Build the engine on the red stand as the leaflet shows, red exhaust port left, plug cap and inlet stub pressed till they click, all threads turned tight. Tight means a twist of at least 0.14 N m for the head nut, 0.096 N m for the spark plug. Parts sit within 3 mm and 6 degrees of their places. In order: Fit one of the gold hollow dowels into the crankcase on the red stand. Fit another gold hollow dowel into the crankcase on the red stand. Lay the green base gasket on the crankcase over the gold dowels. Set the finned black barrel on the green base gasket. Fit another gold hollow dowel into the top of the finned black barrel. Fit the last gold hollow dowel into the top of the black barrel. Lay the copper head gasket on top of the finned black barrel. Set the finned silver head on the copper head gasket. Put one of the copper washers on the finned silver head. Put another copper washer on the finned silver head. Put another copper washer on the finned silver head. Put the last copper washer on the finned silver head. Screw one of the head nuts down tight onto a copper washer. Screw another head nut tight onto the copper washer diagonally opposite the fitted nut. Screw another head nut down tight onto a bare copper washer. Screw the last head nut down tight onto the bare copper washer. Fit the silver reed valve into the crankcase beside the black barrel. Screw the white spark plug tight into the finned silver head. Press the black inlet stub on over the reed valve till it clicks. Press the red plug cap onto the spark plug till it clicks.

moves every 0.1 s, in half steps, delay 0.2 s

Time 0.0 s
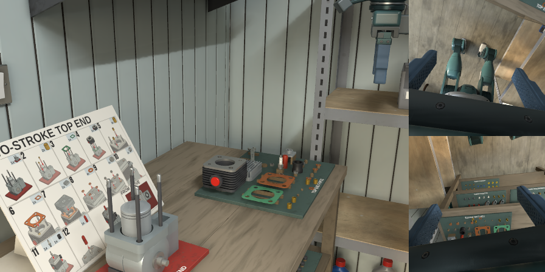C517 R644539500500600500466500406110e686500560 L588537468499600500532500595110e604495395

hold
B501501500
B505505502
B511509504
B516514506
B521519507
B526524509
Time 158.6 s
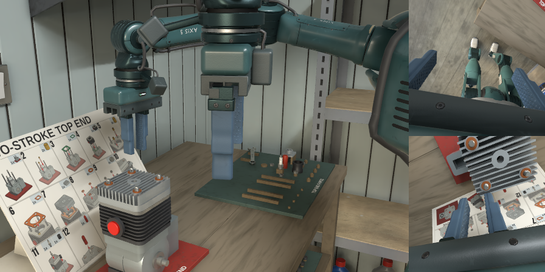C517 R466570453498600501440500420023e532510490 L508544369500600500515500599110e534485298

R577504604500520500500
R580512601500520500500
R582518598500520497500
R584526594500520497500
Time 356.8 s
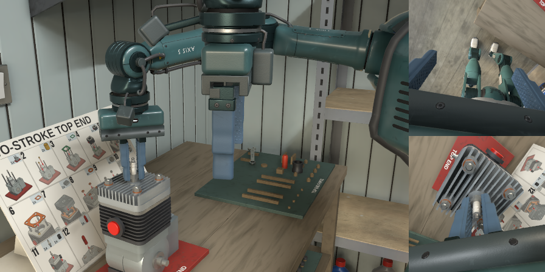C517 R467578438499600503405500470015e527517482 L508544369500600500515500599110e534486298

R499502499499612501500
R497502497500614503500
R497502497500614503500
R497502497500614503500
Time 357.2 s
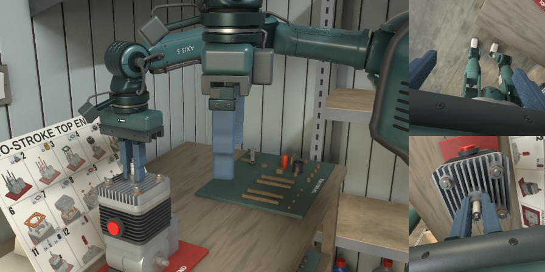C517 R468578438500600503419499559015e527516481 L508544368499600500515500599110e534486298

R499502499500614503500e500488497
R499502499500614503500
R497502500500612500500
R497502500500612500500
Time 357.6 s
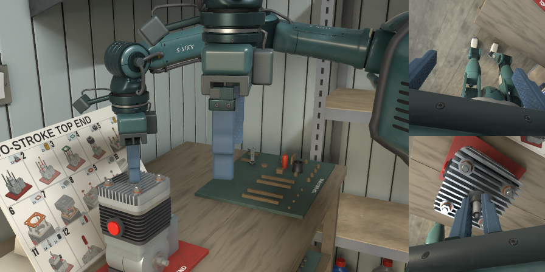C517 R468578438501600502489498599015e527514481 L508544368500600500515500599110e534486298

R497502500501614501500
R497502500501614501500
R497502500500608503500
R499502501500576503500
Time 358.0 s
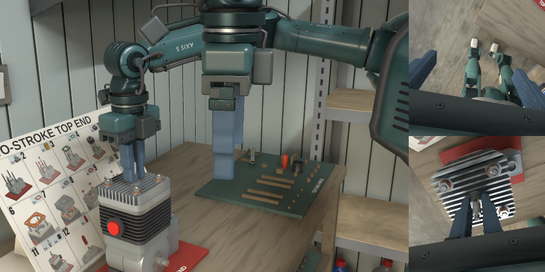C517 R468578438501600502565498576015e527513480 L508544368499600500515500599110e534486298

R500502500500542500500
R500502500500518500500
hold
hold
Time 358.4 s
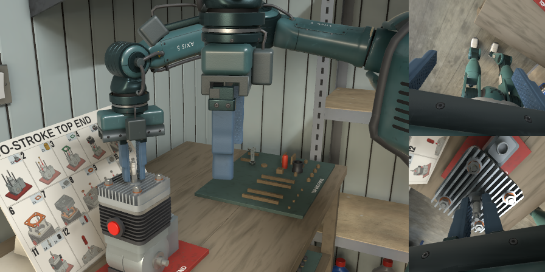C517 R467578438500600501592499539017e528512480 L508544368500600500515500599110e534486298

R500502500500502500510
R500502500500502500509
hold
hold
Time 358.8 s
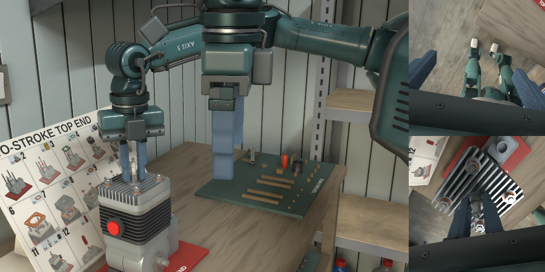C517 R467578438500600501593500537022e528512480 L508544368500600500515500599110e534486298

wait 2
R500480500
R499460501
R499444501
R501440501
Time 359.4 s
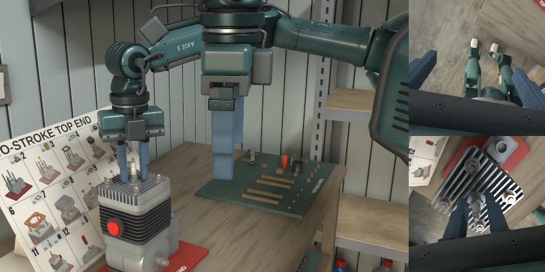C517 R467578438500600501593500537026e528511480 L508544368500600500515500599110e534486298

R507438510
R516448523499500499500e516468523
R537472545497498497500e528474553
R554500565497498497503
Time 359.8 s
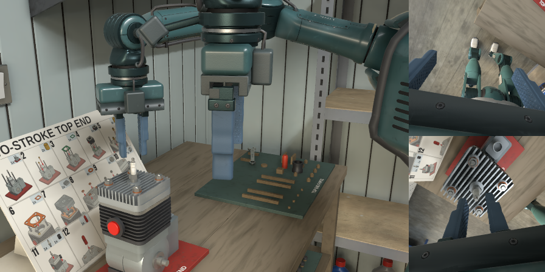C517 R468564438500600501593500537026e529505481 L508544368500600500515500599110e534486298

R566518584494498497500
R573522591494500497503
R577526595494500497500
R576528594494498497500
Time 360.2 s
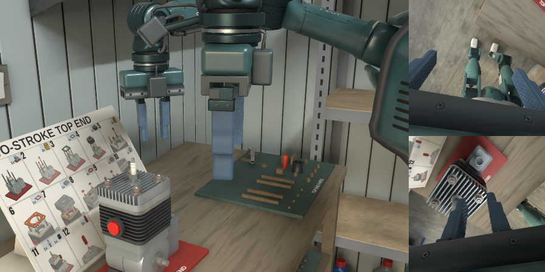C517 R478563451501600499592500538029e538502496 L508544368500600500515500599110e534486298

R576528594493498496500
R576530594493498496503
R576530594494498497500
R574532592494498497500e595528556
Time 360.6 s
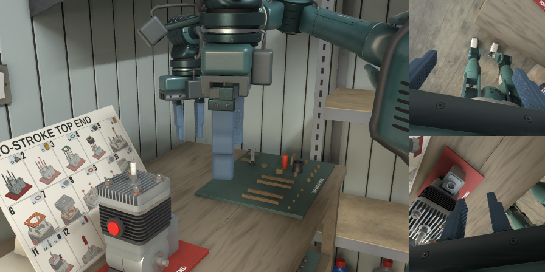C517 R494568471503600494592500539030e554506517 L508544368500600500515500599110e534486298

R574532592494498497500e596528546
R574534592494498497503e597532538
R574536592494498497500
R573536594494498497500
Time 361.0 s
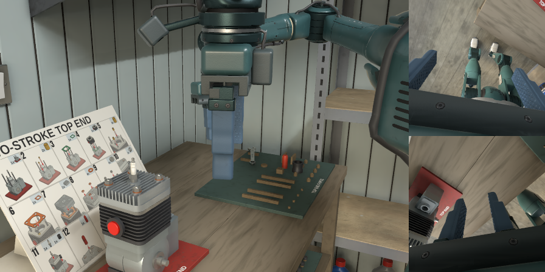C517 R510575491505599489592500540033e575513529 L508544368500600500515500599110e534486298

R573536594496500496500
R573538594496500496503
R573538591494498497500
R573538594494498497500
